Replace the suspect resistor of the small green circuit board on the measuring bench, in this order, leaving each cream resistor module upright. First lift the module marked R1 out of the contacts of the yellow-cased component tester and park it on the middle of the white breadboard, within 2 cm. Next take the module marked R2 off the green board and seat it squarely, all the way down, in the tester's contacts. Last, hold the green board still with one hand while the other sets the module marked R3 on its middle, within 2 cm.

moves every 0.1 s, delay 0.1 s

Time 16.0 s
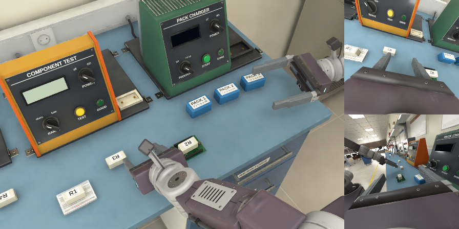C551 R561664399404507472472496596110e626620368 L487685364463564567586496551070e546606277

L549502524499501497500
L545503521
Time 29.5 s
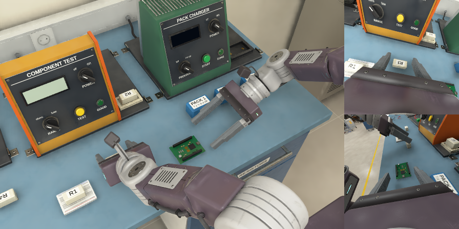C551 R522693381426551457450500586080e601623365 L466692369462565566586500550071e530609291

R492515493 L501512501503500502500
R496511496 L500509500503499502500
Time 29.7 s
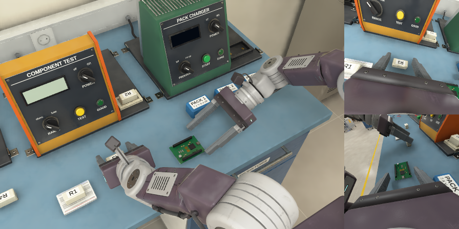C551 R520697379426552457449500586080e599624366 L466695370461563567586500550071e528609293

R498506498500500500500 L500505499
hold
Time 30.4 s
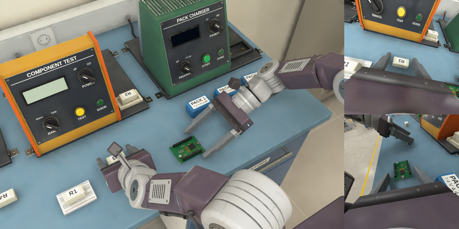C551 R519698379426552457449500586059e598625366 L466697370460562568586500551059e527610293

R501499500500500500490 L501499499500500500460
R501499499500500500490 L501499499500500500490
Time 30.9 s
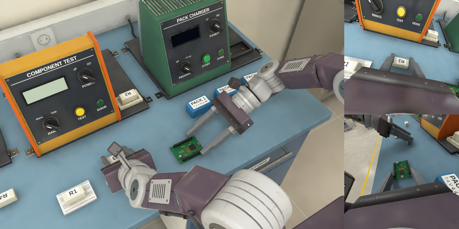C551 R520698379426552456449500586059e598625366 L466696369460562568586500551049e528609293

L511472502
L526477505499500500500
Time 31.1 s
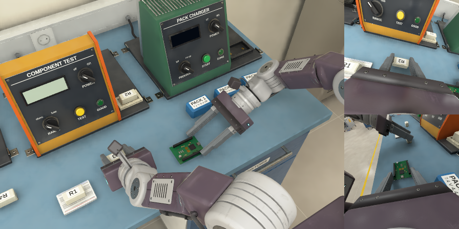C551 R520698379426552456449500586059e598625366 L467691370459560569586500551049e532608290

L538487508497500498500
L545494511496501497500
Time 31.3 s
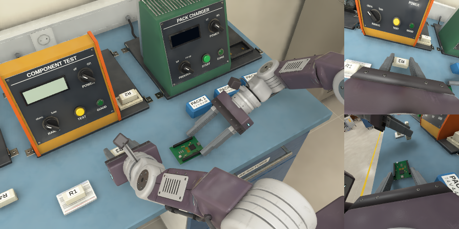C551 R520698379426552456449500586059e598625366 L471688370459560568586500551049e535607288

L548499511496501496500
L550501511496501496500
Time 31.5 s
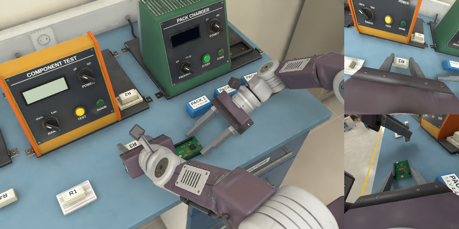C551 R520698379426552456449500586059e598625366 L480686373460563567586500551049e539606286

L550503511497501497500
L549505511497501498500
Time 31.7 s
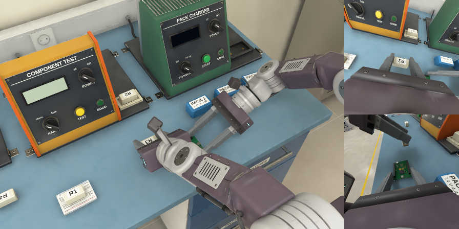C551 R520698379426552456449500586059e598625366 L493685375462566564586500551049e543606283

L544508510
L536509508498500499500
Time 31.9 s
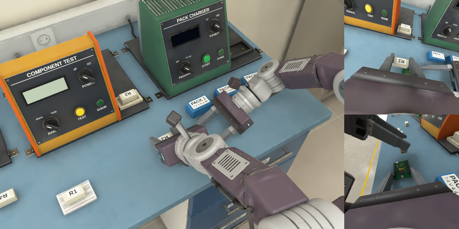C551 R520698379426552456449500586059e598625366 L500686377462568563586500551049e543606283

L524508505
L512505502499501499500
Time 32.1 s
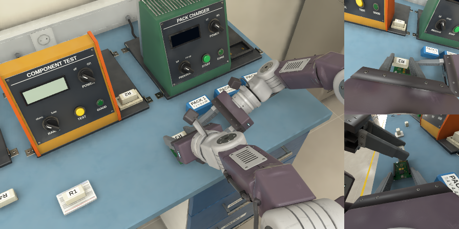C551 R520698379426552456449500586059e598625366 L509688379462569562586501551049e544606285

hold
hold
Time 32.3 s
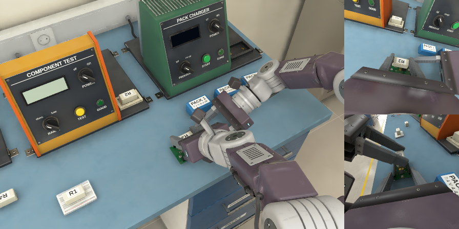C551 R520698379426552456449500586059e598625366 L511689380463569562586500551049e544606285

L500499499
hold
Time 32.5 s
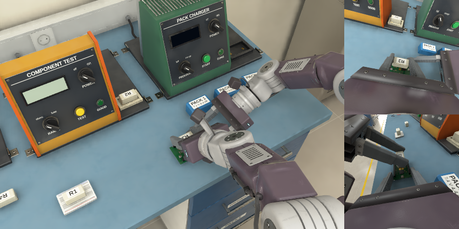C551 R520698379426552456449500586059e598625366 L511689380464569562586500550049e544606285

hold
L502501500501499500500
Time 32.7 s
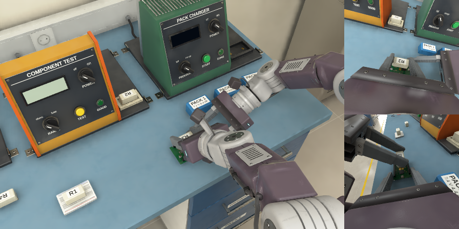C551 R520698379426552456449500586059e598625366 L511689380464569562586500550049e544606285

L503504500502499501500
L504505500503500502500
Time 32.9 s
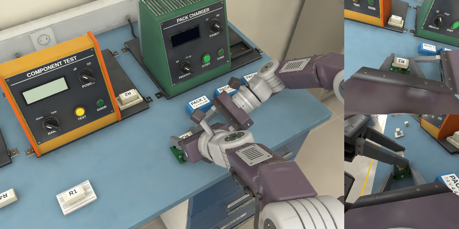C551 R520698379426552456449500586059e598625366 L511690380463569562586500551049e544606286

L505506499503500502500
L503506499504500502500
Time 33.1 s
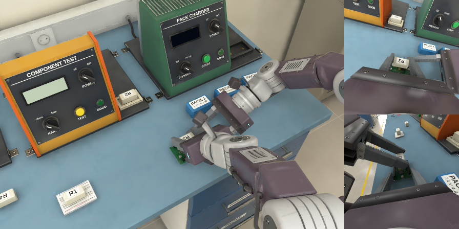C551 R520698379426552456449500586059e598625366 L512691380462567563586500551049e544606286

L503506499504500502500
L502507499503500502500
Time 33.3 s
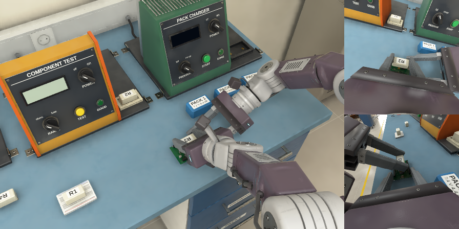C551 R520698379426552456449500586059e598625366 L512692380461564566586500551049e544607288

L501506500503500502500
L501504500
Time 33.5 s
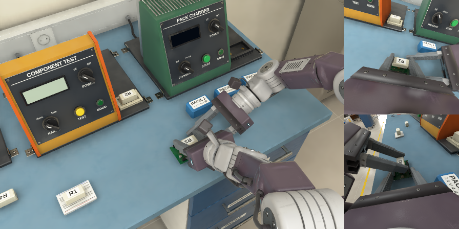C551 R520698379426552456449500586059e598625366 L513694380460563567586501551049e544607289

hold
hold
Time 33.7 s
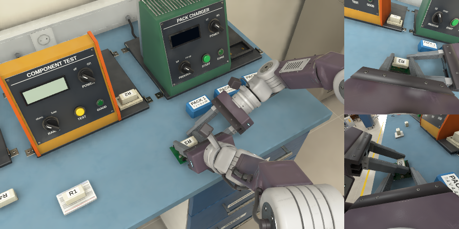C551 R520698379426552456449500586059e598625366 L513695380460561568586500551049e544607290

hold
L500499499500500500511
hold
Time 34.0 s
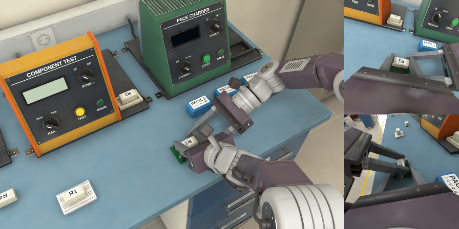C551 R520698379426552457449500586059e598625366 L513695380460561568586500551049e544607290

hold
hold
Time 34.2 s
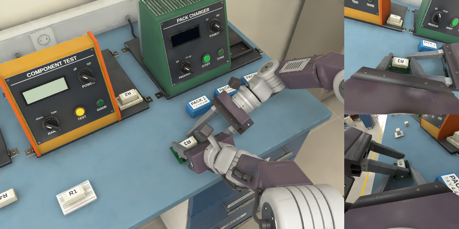C551 R520698379426552456449500586059e598625366 L513695380460561568586500551060e544607290

L501497499
L501484497502501501500
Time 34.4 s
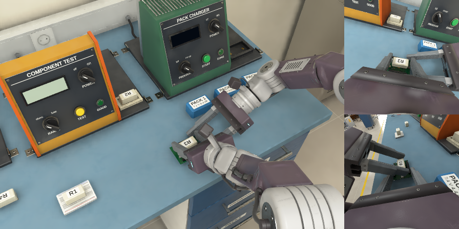C551 R520698379426552456449500586059e598625366 L513694380460561568586500551060e544607289

L499468494503501502511
L491460487504500502500
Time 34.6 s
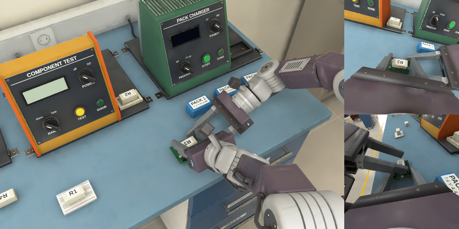C551 R520698379426552456449500586059e598625366 L513690379460560569586500550071e544606287

R500499499500500500521 L483459481504500502509
L480465479504499502500
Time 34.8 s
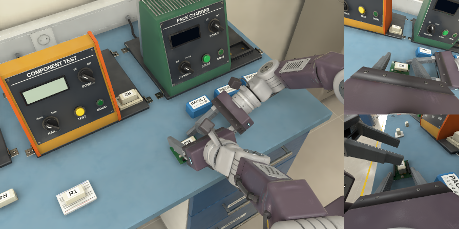C551 R520698379426552456449500586059e598625366 L509680375459557571586500550080e545606274

L482472481503499503500
L489484489502499502500
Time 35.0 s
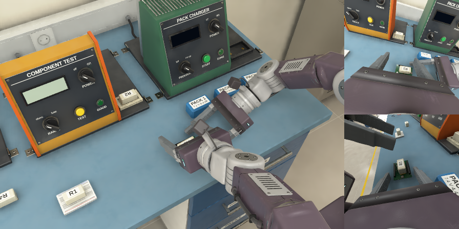C551 R520698379426552456449501586080e598625367 L506675372458555572586499551080e546606270

R503498501 L496494496
R512489506
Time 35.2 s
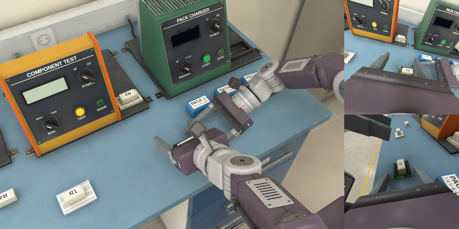C551 R520698379426552456449500586080e598625366 L504672370457553573586500551080e548607265

R523478511500500501500
R533470508
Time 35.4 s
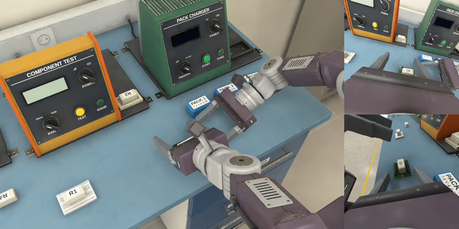C551 R523695381426551456449500586080e600624366 L504672370457553573586500551080e548607265

R537468503
R534471499
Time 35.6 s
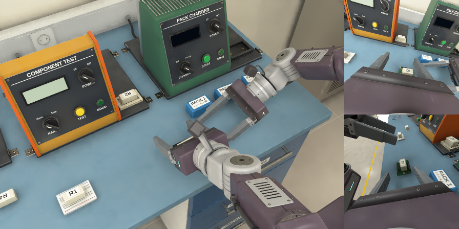C551 R530689382426551457450500586080e604621365 L504672370457553573586500551080e548607265

R527477498
R516487498500499499500
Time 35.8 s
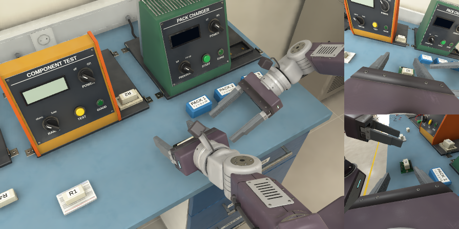C551 R538682382425551457450500587080e611616360 L504672370457553573586500551080e548607265

R506495499
hold
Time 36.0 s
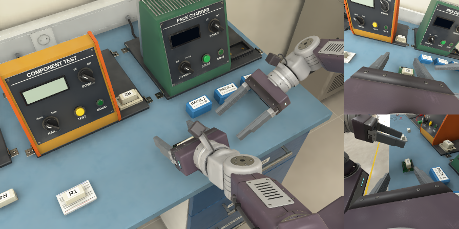C551 R540681382426551457450500586080e611616360 L504672370457553573586500551080e548607265

hold
hold
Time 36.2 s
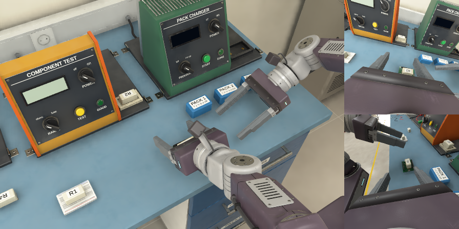C551 R540681382426552457449500586080e611616360 L504672370457553573586500551080e548607265

hold
hold
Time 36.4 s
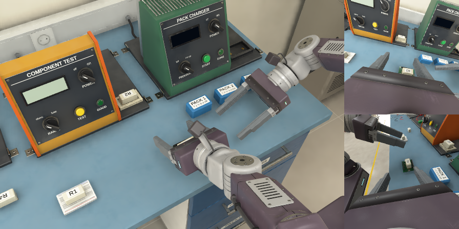C551 R540681382426552456449500586080e611616360 L504672370457553573586500551080e548607265

hold
hold
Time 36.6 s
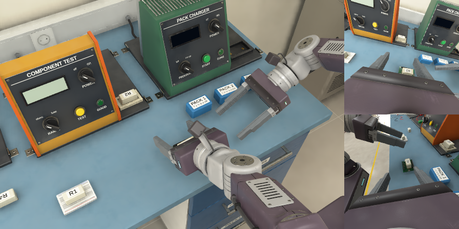C551 R540681382426552456449500586080e611616360 L504672370457553573586500551080e548607265

hold
hold
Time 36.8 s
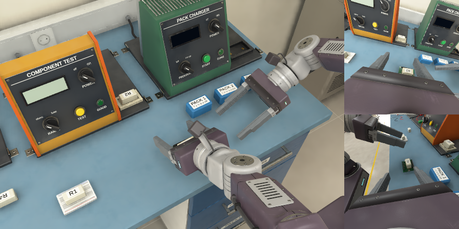C551 R540681382426552456449500586080e611616360 L504672370457553573586500551080e548607265

hold
hold
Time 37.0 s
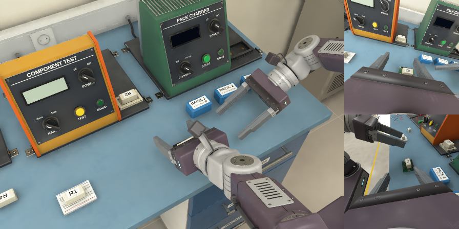C551 R540681382426552456449500586080e611616360 L504672370457553573586500551080e548607265

done
